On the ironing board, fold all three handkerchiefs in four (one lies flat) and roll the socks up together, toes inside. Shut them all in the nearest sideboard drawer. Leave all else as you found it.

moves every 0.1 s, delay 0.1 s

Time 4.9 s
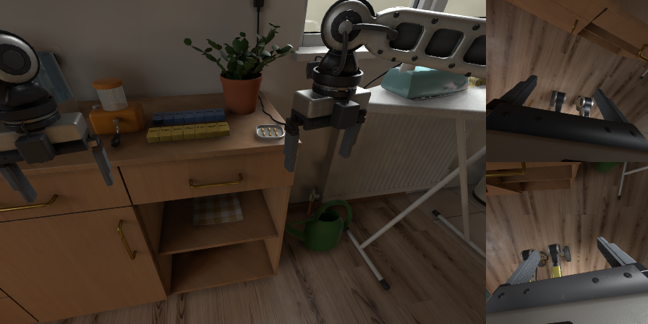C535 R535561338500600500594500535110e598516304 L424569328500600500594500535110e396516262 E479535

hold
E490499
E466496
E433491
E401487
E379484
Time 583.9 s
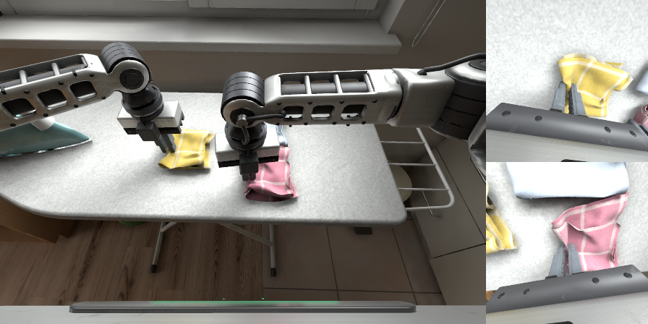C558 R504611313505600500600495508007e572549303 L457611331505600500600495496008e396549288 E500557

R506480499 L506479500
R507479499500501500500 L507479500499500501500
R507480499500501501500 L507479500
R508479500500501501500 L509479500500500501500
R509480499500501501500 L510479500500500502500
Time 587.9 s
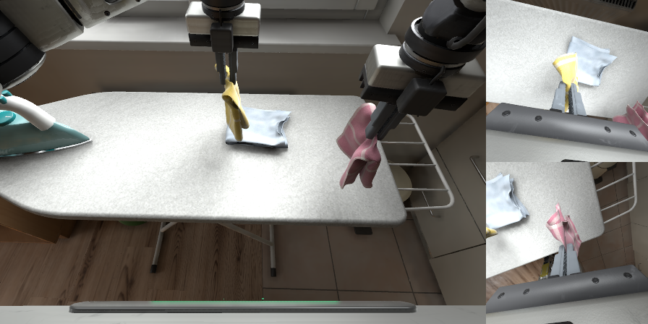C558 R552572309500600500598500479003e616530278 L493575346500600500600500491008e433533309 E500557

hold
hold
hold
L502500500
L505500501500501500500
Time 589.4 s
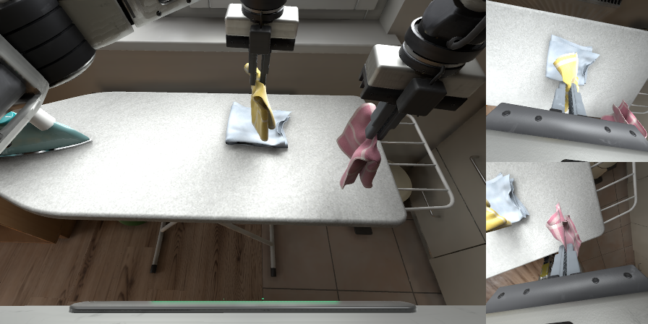C558 R552572309500600500598500479003e616530278 L508576347500600500599500489008e448532310 E500557

L513504500500501499500
L513505499
L513507499500501500500
L512510500
L511513499
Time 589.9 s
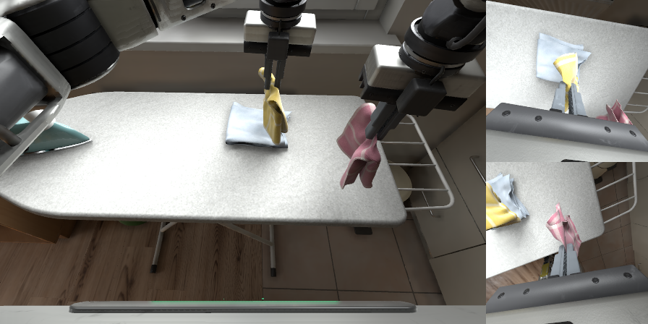C558 R552572309500600500598500479003e616530278 L515579346500600500599500487008e455532309 E500557

L508515499
L504516499
L499516500
L494515501
L491515501
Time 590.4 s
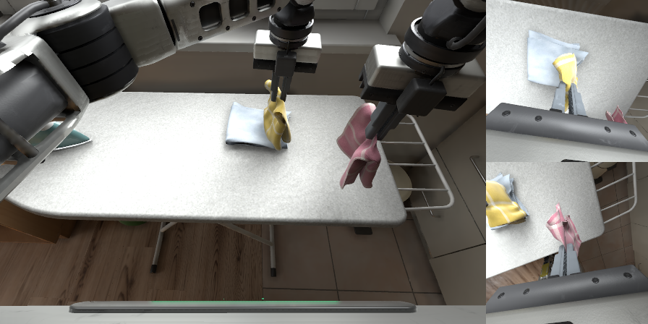C558 R552572309500600500598500479003e616530278 L519587346500600500599500486008e458536308 E500557

L490514501
L490514501
L490514501
L489513502
L489512502
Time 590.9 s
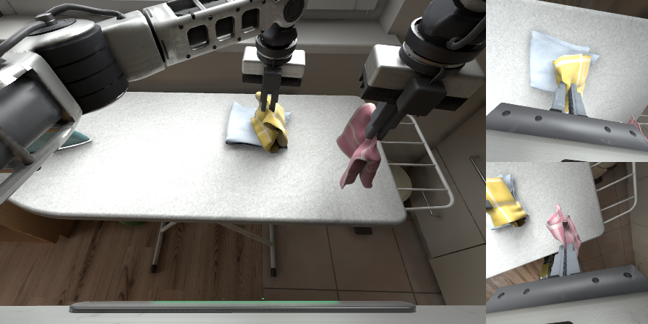C558 R552572309500600500598500479003e616530278 L514595347500600500599500486008e453541308 E500557

L488513501
L489513501e489503500
L488512502
L488511502
L488512501
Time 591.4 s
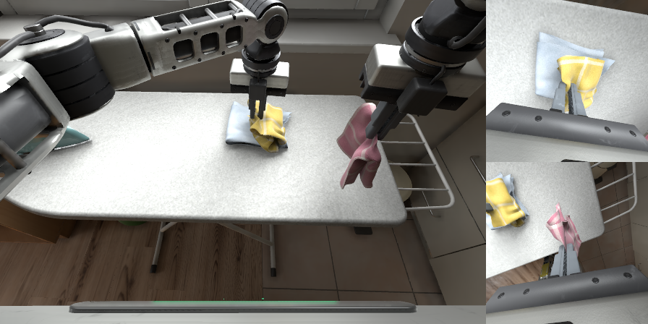C558 R552572309500600500598500479003e616530278 L508602348500600500599500486008e448543308 E500557

L488513501
L488512502
L490511502
L491510501
L494507500
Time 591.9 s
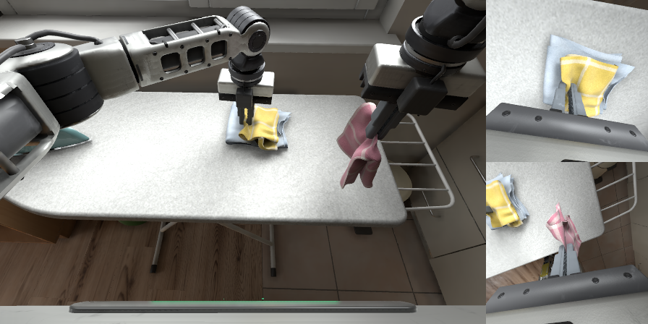C558 R552572309500600500598500479003e616530278 L502608348500600500599500486008e443546307 E500557

L497504500
hold
hold
hold
hold
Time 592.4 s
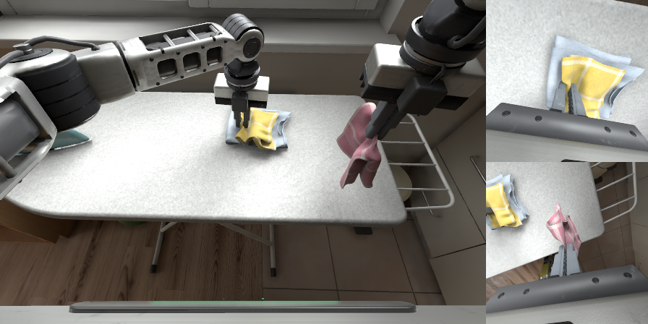C558 R552572309500600500598500479003e616530278 L500610348500600500599500486008e442547307 E500557

L500501500501500501507
L500501500501500503500
L500501500501500504510
L500501501501500505500
L499501500501500506500
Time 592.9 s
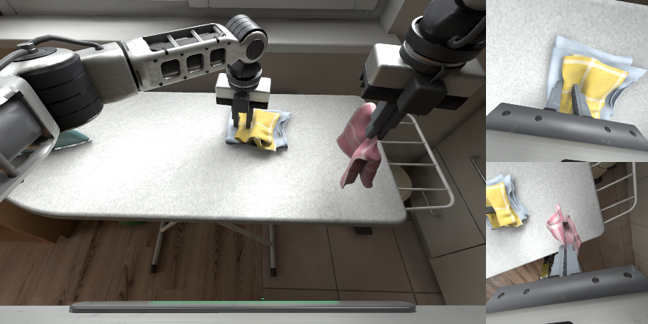C558 R552572309500600500598500479003e616530278 L500610349497600501599504486020e443547307 E500557

L498500500501499507496
L498499500501500506500
L498499501500500506505
L497500501500500506510
L496499500501500506500
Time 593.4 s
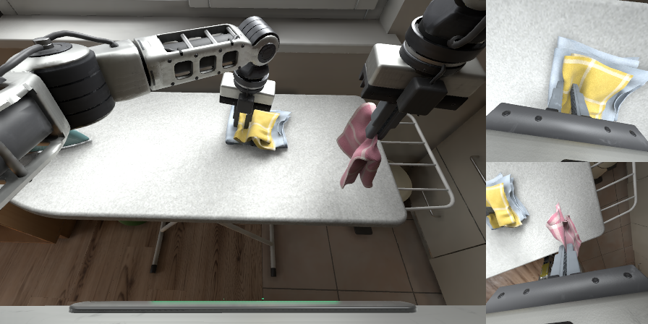C558 R552572309500600500598500479003e616530278 L499610349485599502598515487019e448546307 E500557

L496499500501500506506
L497499500
L497500501500500502505
L496500501
L496500500500500500505
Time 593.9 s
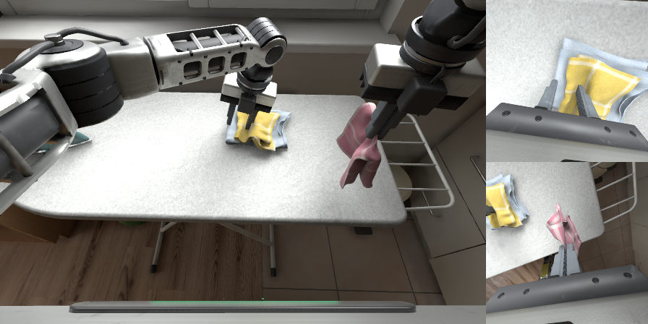C558 R552572309500600500598500479003e616530278 L497610349477597503597523487037e451545307 E500557

L496500500500500499500
L496500501500500499505
L497500501500500499500
L498500500500500498500
L499500500500500496500
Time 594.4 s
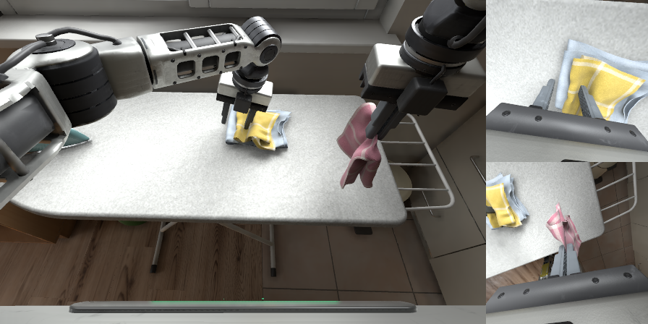C558 R552572309500600500598500479003e616530278 L496610349478598503597522487047e448545308 E500557

L499500500499500494500
L499501500499500493500
L500502500499500492500
L500502500499500491500
L500502500499500491500
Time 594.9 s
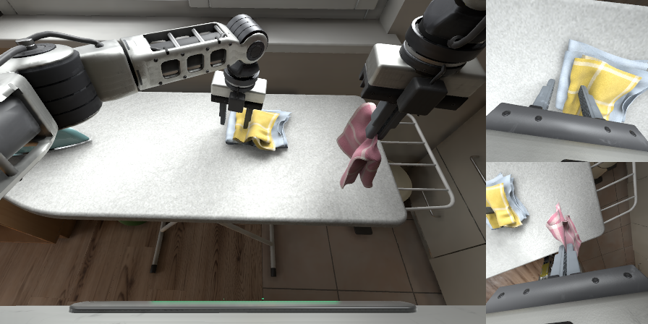C558 R552572309500600500598500479003e616530278 L495610349489599502599511487047e442546307 E500557

L500503500499500491500
L501503500498500491500e488502498
L500503500498500492500
L499502500499500494500
L500502500500500496500
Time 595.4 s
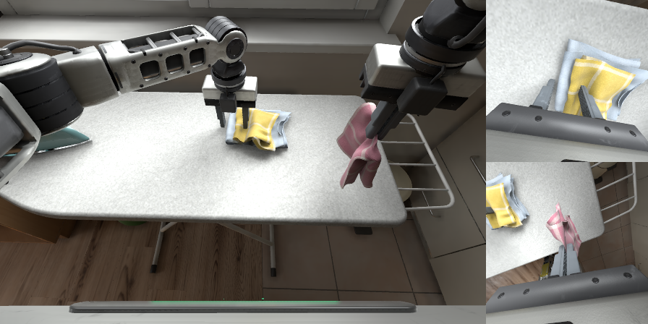C558 R552572309500600500598500479003e616530278 L495611349506600499599494487047e435548306 E500557

L500501500500500497500
hold
hold
hold
L500501500
L501502500
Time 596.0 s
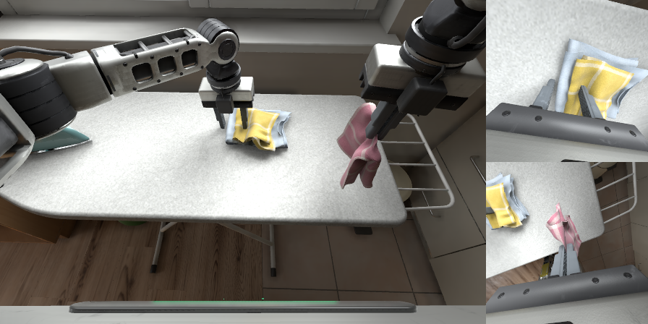C558 R552572309500600500598500479003e616530278 L495612349510599499599490487047e433550306 E500557

L501502500500500500497
L502501500500500499500
L502501499499500499496
L502502499499500499500
L502502500500500498496
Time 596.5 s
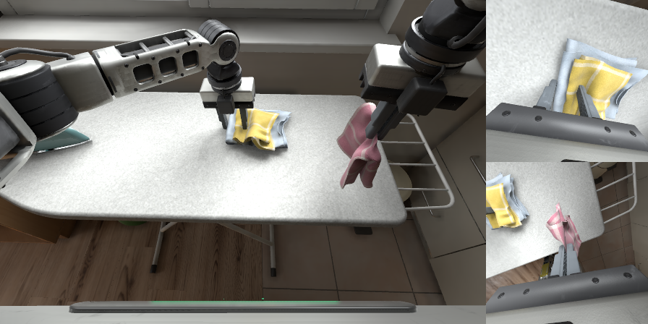C558 R552572309500600500598500479003e616530278 L496612349511599499598488487040e433550306 E500557

L503502500
L502502500500500499495
L503502499500500498500
L503501499500500498495
L504502499499500498500
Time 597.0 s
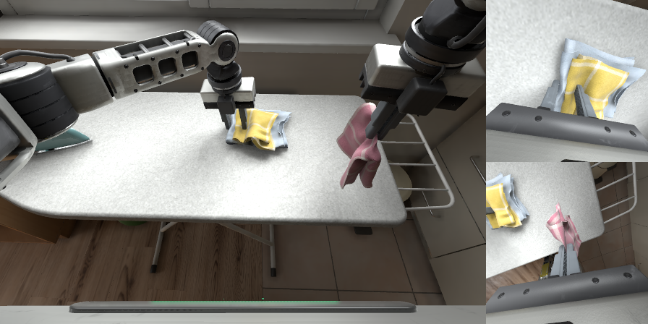C558 R552572309500600500598500479003e616530278 L497613349514599498598486487031e433551305 E500557

L505502500499500498496
L505502500500500497500
L504501500500500496495
L505501499499500496500
L504501499499500497495
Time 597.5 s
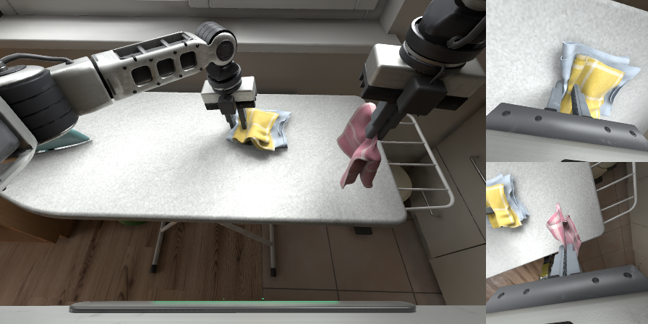C558 R552572309500600500598500479003e616530278 L498612349518598498597482487018e433552305 E500557

L503501499500501497500
L502502500500500497495
hold
L501502500500500499497
hold
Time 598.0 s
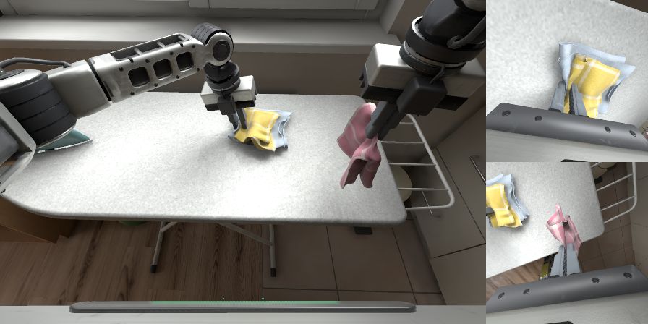C558 R552572309500600500598500479003e616530278 L500612349523597497596477487011e432552304 E500557

hold
hold
L501502500500500500492
hold
L500503500
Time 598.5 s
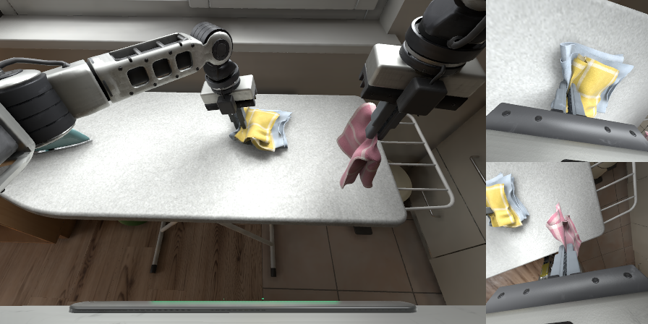C558 R552572309500600500598500479003e616530278 L500612349524597497596476487006e431552304 E500557

hold
L500502500
hold
hold
hold
hold
hold
hold
hold
hold
hold
hold
hold
hold
hold
hold
hold
hold
hold
hold
hold
hold
hold
hold
hold
hold
hold
hold
hold
hold
hold
hold
hold
hold
hold
hold
hold
hold
hold
hold
hold
L500503500
hold
L500502500
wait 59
L500499500
L501496500500500501500
L502491499500500502500
L503486499500500504500
L504482500500500505500
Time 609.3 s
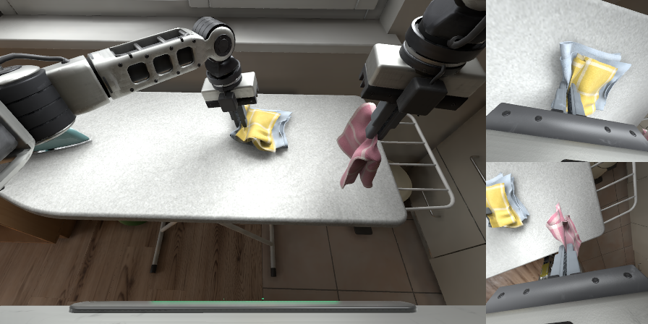C558 R552572309500600500598500479003e616530278 L500609348522598497597478487005e432551305 E500557

L505479500500500505500
L507479499501500505500
L508479499501500505500
L510479498500500505500
L510479499500500504500
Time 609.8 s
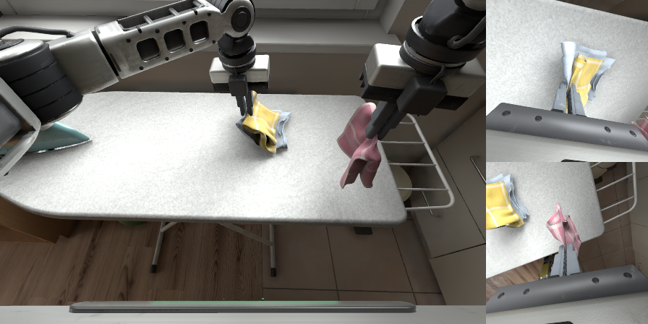C558 R552572309500600500598500479003e616530278 L504598348513599498598487487005e437545307 E500557

L508479499501500504500
R500500500500501500500 L505480499501500505500
R499499501500503500500 L503478500500500504500
R497499502500505500500 L500476500500500503500
R493499503501506500500 L498475500500500503500e502482502
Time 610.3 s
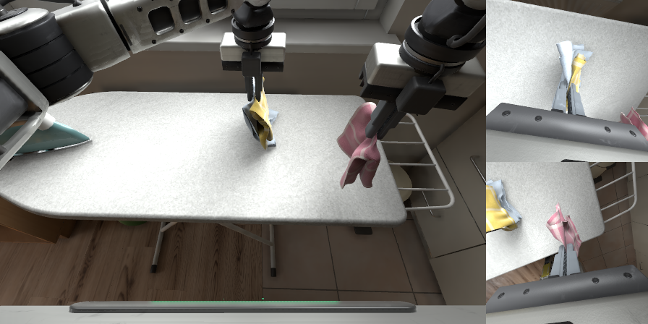C558 R552571309500600500597500476003e616530278 L507587348505600499599495487005e443538309 E500557

R491498504501507500500 L497475500
R491498505500508500500 L496477501500500502500
R490498505500507500500 L495480501501500502500
R491499503500506500500 L495486500501499502500
R493499502500505500500 L494491499500498501500
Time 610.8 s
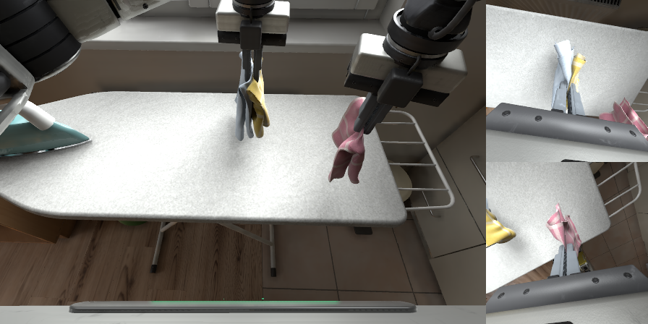C558 R547571311500600500593500464003e612529282 L505574348501600500599499487005e444530310 E500557

R495499502500504500500 L493494498500497501500
R495499503 L491495498500496500500
R495499502500502501500 L490496496500496500500
R495499502500503501500 L488497494499496500500
R495499502500503500500 L488497492499496500500
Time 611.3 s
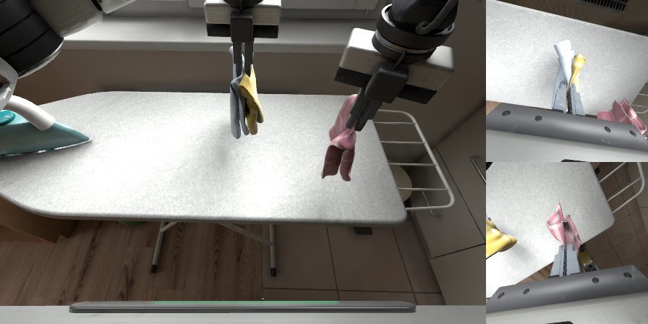C558 R545570312500600500591500458003e610529285 L500571346500600500600500493005e440529310 E500557

R495499502 L486497491500496500500
R495499501500502500500 L485497489500497500500
R496499501500503500500 L484497488500497500500
R496499502500503500500 L483497487500496501500
R496500502500502500500 L481497486500496501500e478494495
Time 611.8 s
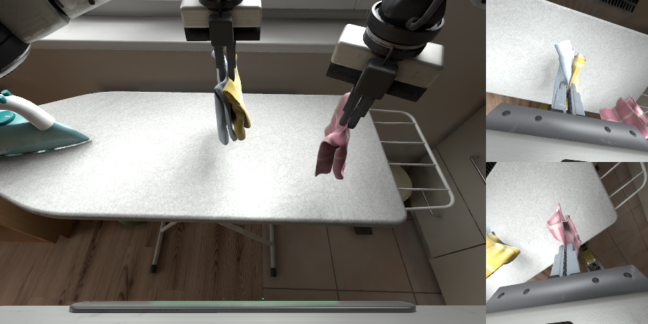C558 R542570313500600500589500454003e608529287 L493570342501600500600499499005e430530309 E500557

R496500501500502500500e499499502 L480498485499496500500e474488493
R497500501500502500500e498498502 L479498484499496500500
R497499501500502500500 L478499483499496500500
R497499501500503500500 L477498482500496500500
R498500500500503500500 L475499481500496500500
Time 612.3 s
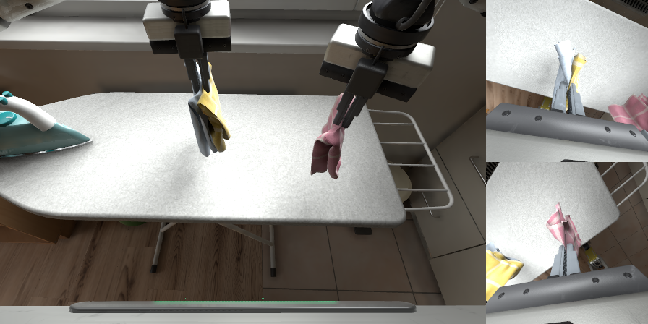C558 R540570314500600500587500451003e606529289 L481570332500600500600500507005e417528305 E500557

R499500500500502500500 L475499480500497500500
R499500501500502500500 L477500481499497500500
R499500501500502500500 L480500484499497500500
L485500488
R500500500501501500500 L490499493500499501500
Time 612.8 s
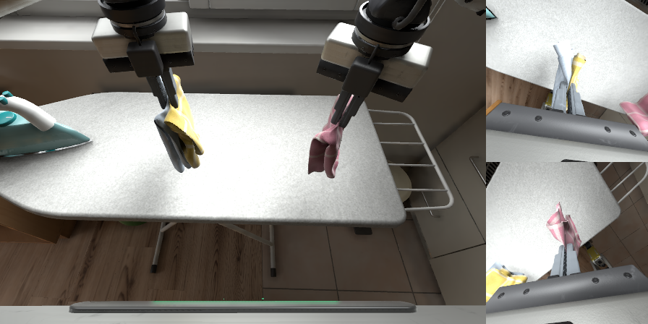C558 R539570314500600500585500447003e606529289 L469569323501600500599499513005e404529298 E500557

L496500497500499501500
L499500499
hold
hold
hold
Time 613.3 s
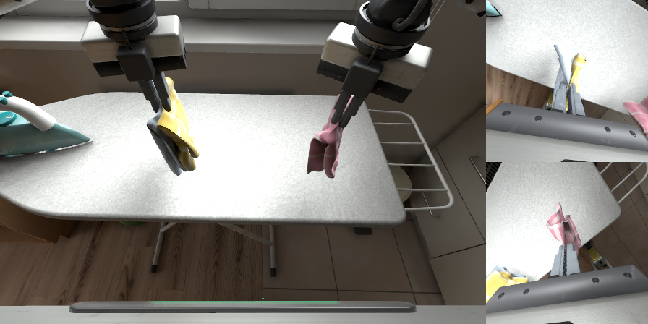C558 R539570314500600501585500447003e606529289 L467569322500600500599500514005e401529297 E500557

hold
hold
hold
hold
hold
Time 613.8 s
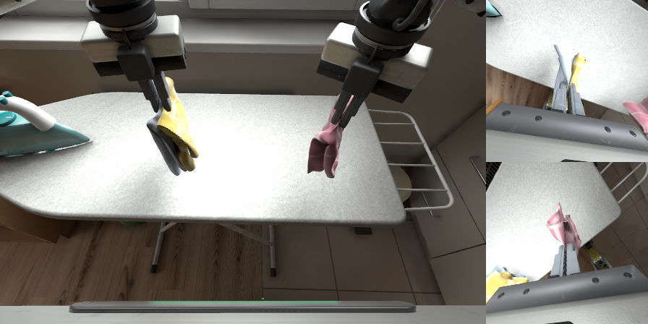C558 R539570314500600501585500447003e606529289 L467569322500600500599500514005e401529297 E500557

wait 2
B499500497
B498500491
B497500483
B496500476
B494500469
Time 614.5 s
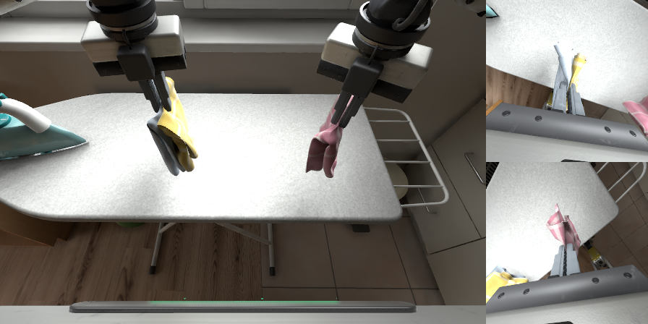C558 R540570314500600501584500447003e606529289 L467569322500600500599500513005e401529297 E500557

R501499499 B493500462
R501499499 L501499500 B491500456
B490501450
B489501444
L500500500 B489501438
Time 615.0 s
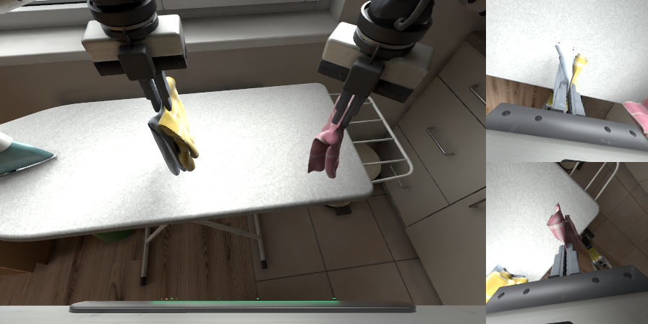C558 R540570314500600501584500447003e606529289 L467569322500600500599500514005e401529297 E500557

B488501434
B486501430
R500500499 B485501426
B485501422
R501500500 B485501419
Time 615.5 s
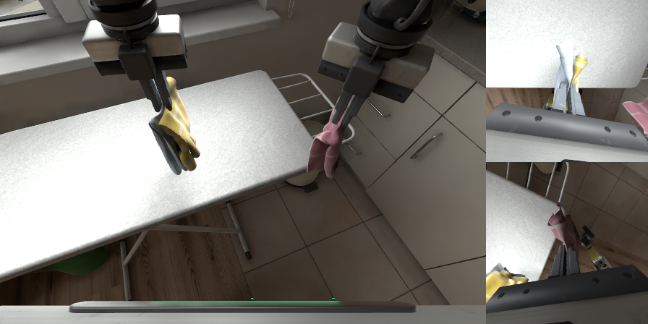C558 R540570314500600501585500447003e606529289 L467569322500600500599500514005e402529297 E500557

B485501417
B484501416
B484501416
B484501416
B484501416
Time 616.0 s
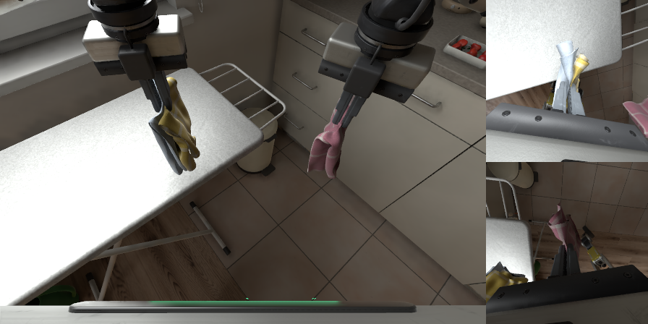C558 R540570314500600501585500447003e606529289 L467569322500600500599500514005e401529297 E500557

B484501416
B484501418
B485501421
L500500500 B485501424
B486501428
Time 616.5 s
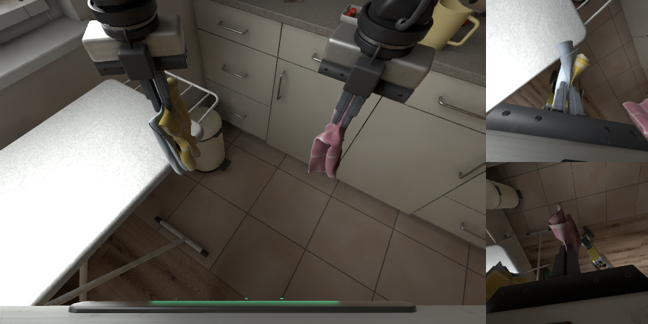C558 R540570314500600501585500447003e606529289 L467569322500600500599500514005e401529297 E500557

B487501432
B488501436
R499500500 B489501441
B490501446
B491500452
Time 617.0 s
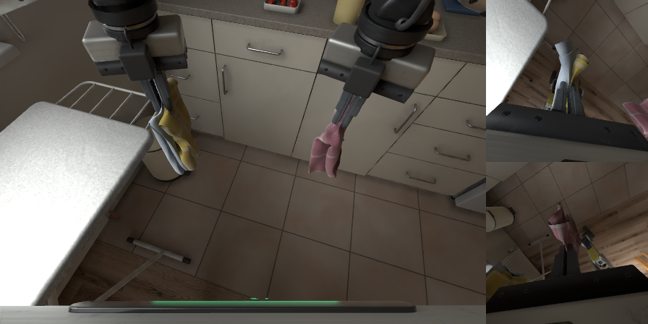C558 R540570314500600501584500447003e606529289 L467569322500600500599500514005e402529297 E500557

L499500500 B492500459
B493500466
B495500473
R499500501 B496500479
B497500486
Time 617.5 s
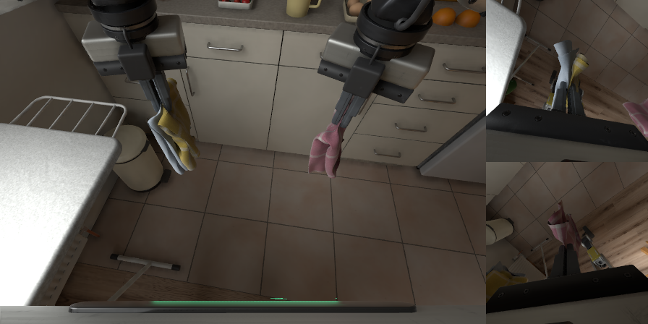C558 R540570314500600501585500447003e606529289 L467569322500600500599500514005e401529297 E500557

L499500500
B498500499
R499500500 L499500500 B495500500
B491500500
B486500500
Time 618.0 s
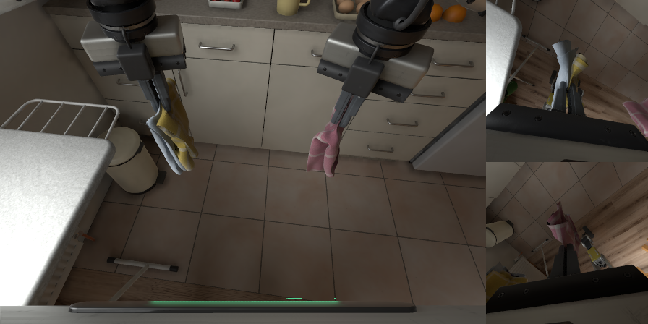C558 R540570314500600500585500447003e606529289 L467569322500600500599500514005e401529296 E500557

B481500500
B477500500
B473500500
B470500500
B466500500
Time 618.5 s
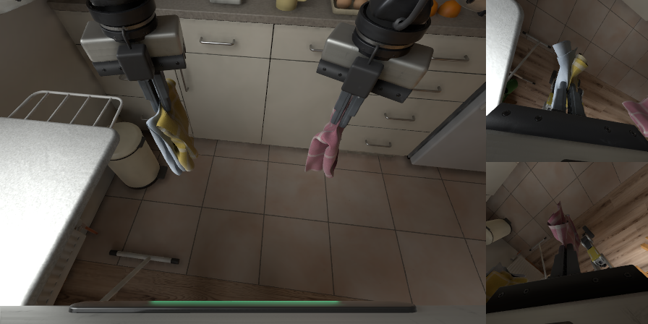C558 R539570314500600500585500447003e606529287 L467569322500600500599500514005e401529295 E500557

B461500500
B457500500
B454500500
B451500501
B448500501
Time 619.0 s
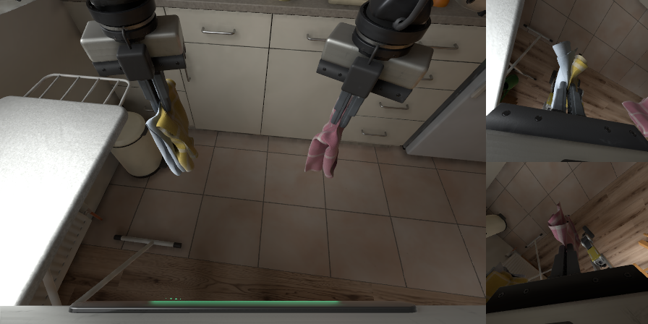C558 R539570314500600501585500447003e606529289 L467569322500600500599500514005e401529297 E500557

B445500500
B441500500
B438500500
B436500500
B434500500
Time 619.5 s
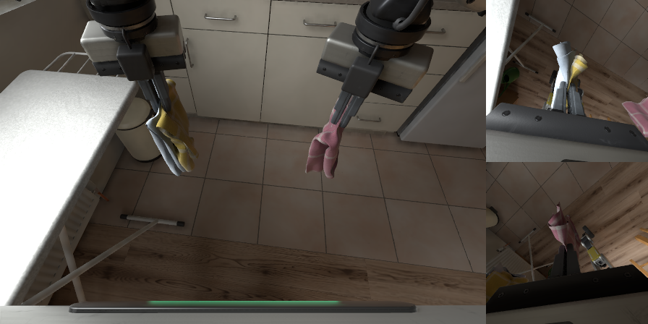C558 R539570314500600500585500447003e606529289 L467569322500600500599500514005e401529297 E500557

B432500501
B430500501
B428500500
B427500500
B426500500
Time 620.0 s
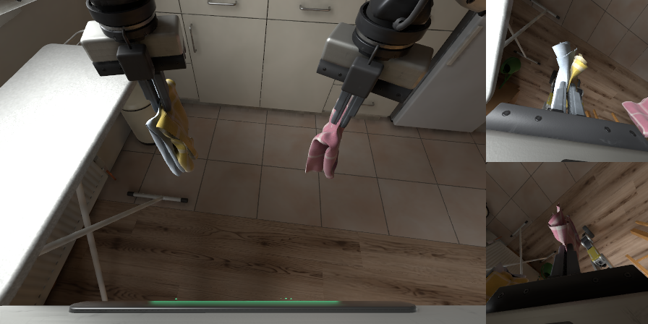C558 R539570314500600501585500447003e606529289 L467569322500600500599500514005e401529297 E500557

B425500500
B424500500
B424500501
B423500501
B423500500
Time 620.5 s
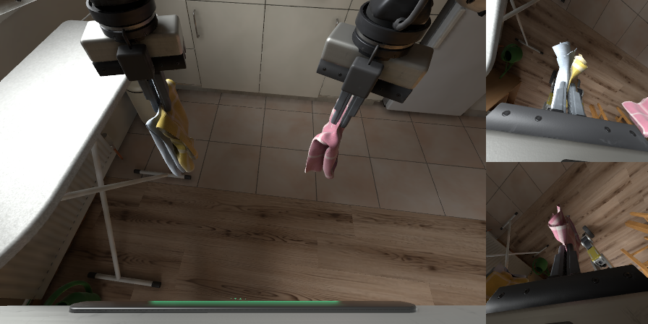C558 R539570314500600501585500447003e606529289 L467569322500600500599500514005e401529297 E500557

B424500500
B425500500
B426500500
B427500500
B428500501
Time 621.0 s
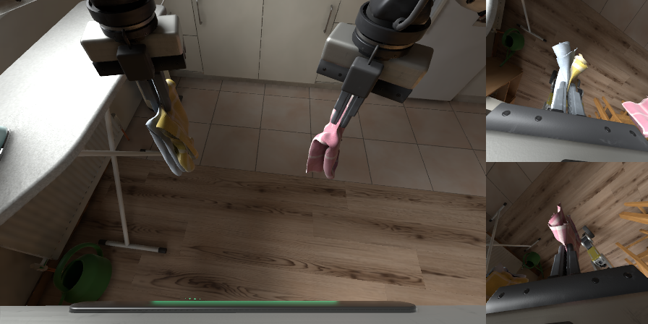C558 R539570314500600501585500447003e606529289 L467569322500600500599500514005e401529297 E500557

B429500501
B431500500
B433500500
B435500500
B438500500
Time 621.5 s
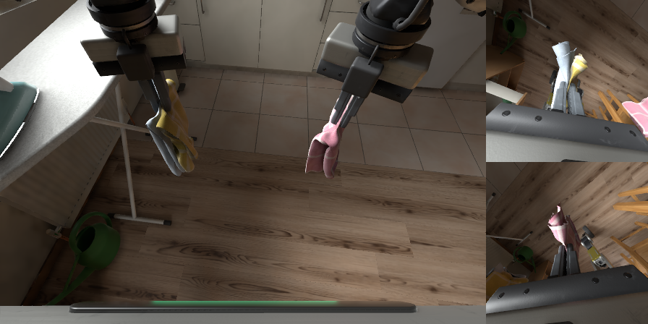C558 R539570314500600501585500447003e606529289 L467569322500600500599500514005e401529297 E500557

B441500500
B443500500
B446500501
B450500501
B453500500
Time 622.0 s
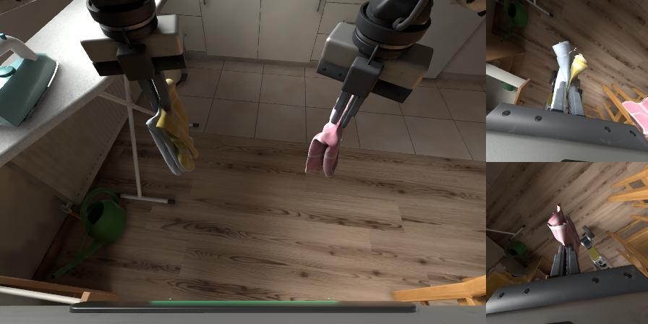C558 R539570314500600501585500447003e606529289 L467569322500600500599500514005e401529297 E500557

B457500500
B460500500
B464500500
B468500500
B472500500
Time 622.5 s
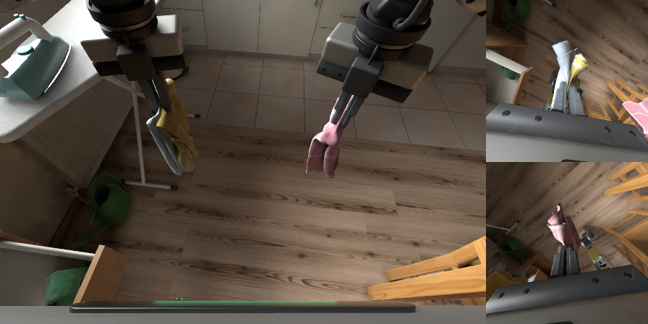C558 R539570314500600501585500447003e606529289 L467569322500600500599500514005e401529297 E500557

B476500500
B480500500
B485500500
B489500500
B494500500
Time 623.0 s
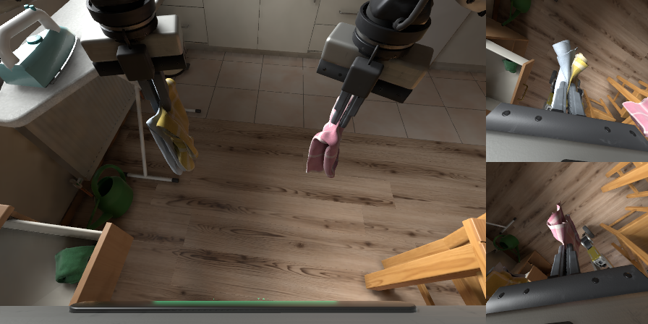C558 R539570314500600501585500447003e606529289 L467569322500600500599500514005e401529297 E500557

B497500502
B500500512
B500500528
L499500500 B500500545
R498500500 B500500558
